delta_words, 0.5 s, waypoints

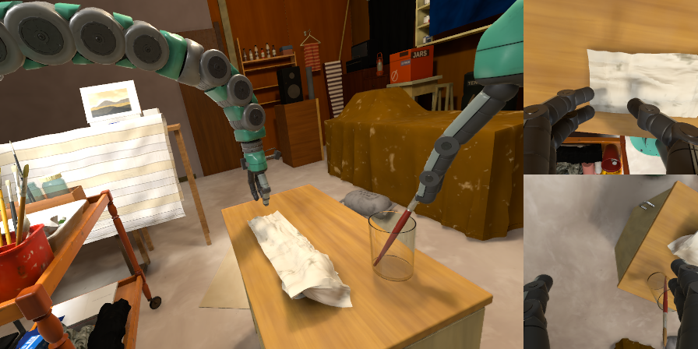R 204 113 173, 0 100 0, -70 0 71, 126, tips 0 -75 146, 12 74 147, -12 74 147. L -50 283 659, 0 100 0, 35 0 -94, 36, tips 0 27 145, 12 -26 146, -12 -25 146. Camera 374, -6 30 95, 98 18 0

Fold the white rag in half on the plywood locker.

R right 0 L left 3 down 73 away 3 tipaway 0 open 1t500499500i500500500m500501500
